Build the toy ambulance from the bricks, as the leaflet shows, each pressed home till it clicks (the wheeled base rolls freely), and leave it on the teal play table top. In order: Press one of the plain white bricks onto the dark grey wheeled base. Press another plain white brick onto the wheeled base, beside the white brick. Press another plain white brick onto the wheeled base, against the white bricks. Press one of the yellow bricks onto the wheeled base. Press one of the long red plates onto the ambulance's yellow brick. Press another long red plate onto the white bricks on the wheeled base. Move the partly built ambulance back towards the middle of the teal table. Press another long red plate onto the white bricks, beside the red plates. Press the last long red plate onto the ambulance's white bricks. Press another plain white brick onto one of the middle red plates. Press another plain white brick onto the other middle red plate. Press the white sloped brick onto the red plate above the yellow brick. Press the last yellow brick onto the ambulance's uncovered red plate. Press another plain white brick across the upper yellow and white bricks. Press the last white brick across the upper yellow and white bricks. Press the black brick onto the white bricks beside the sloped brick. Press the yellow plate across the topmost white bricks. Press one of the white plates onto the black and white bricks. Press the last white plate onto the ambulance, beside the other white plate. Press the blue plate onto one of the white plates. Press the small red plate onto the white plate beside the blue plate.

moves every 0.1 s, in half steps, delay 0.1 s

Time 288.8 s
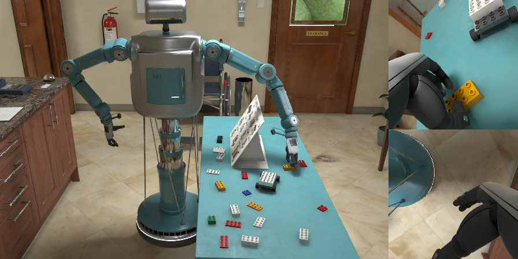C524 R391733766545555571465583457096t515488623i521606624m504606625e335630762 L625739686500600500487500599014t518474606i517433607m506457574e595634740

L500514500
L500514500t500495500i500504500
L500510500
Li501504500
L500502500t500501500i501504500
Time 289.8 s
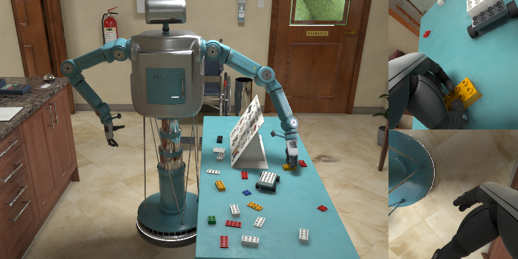C524 R391733766545555571465583457096t515488623i521606624m504606625e335630762 L625742686500600500487500599008t517471606i518439607m506457574e593637739

L488438487500506500500t501492497i502509497m500500497
L466430469500520500500m500500497
L444438451500532500500m500500497
L429456437500540500500t500492496i501509495m500500497
L421470431501544503500
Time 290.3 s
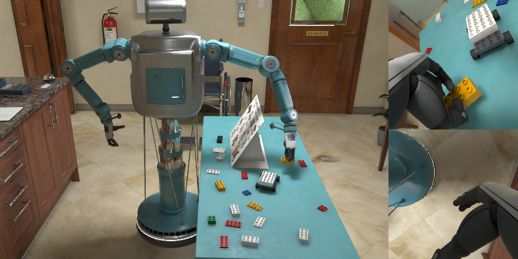C524 R391733766545555571465583457096t515488623i521606624m504606625e335630762 L617727678501600500504500600007t518470607i519438608m506457568e599621738

L420478428501544503500t500493497i501508496m500500497
L426486434500538500500m500500497
L435494442500530500500t500493496
L452506458500520500500m500499498
L472520475
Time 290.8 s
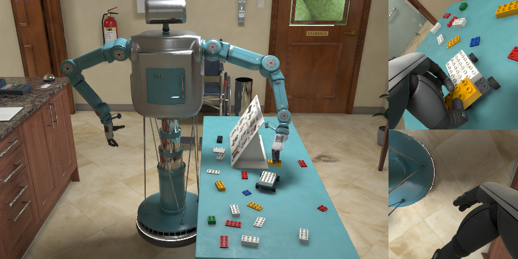C524 R391733766545555571465583457096t515488623i521606624m504606625e335630762 L598723661500600500536500593007t518470607i518438608m506457564e597623729

L488522489t500492496i502509495m500499499
L495512497499500502500m500499499
L500504500
hold
hold
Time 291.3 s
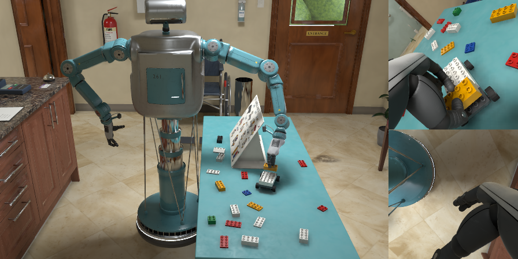C524 R391733766545555571465583457096t515488623i521606624m504606625e335630762 L595726659500600500538500592008t518470607i518438608m506455563e595626728

L502504501500502500500
L503508504500504500500
L501516503
L500522500
L499522497
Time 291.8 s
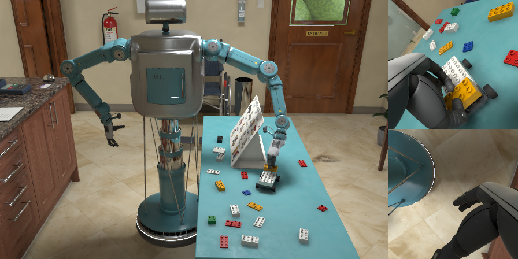C524 R391733766545555571465583457096t515488623i521606624m504606625e335630762 L595729660500600500540500592008t518470607i518438608m506455562e594629727

L499516497
hold
L500502500
hold
hold
L501502498
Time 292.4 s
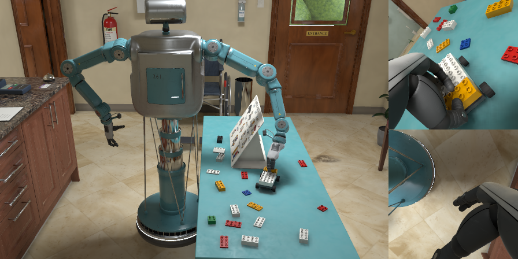C524 R391733766545555571465583457096t515488623i521606624m504606625e335630762 L595732659500600500540500592008t518470607i518438608m506455562e593631726

L501504498
L501504498
L500504500
L500508500
L499514502
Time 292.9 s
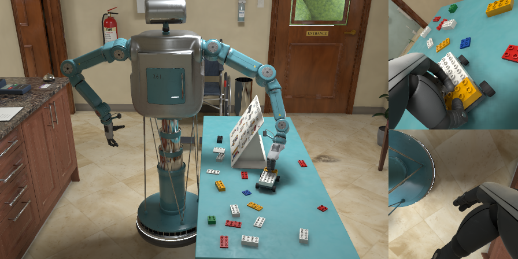C524 R391733766545555571465583457096t515488623i521606624m504606625e335630762 L595732659500600500540501592008t518470607i518438608m506455562e593632726

L499522502
L500530504
L500536504
L501544507
L501544507
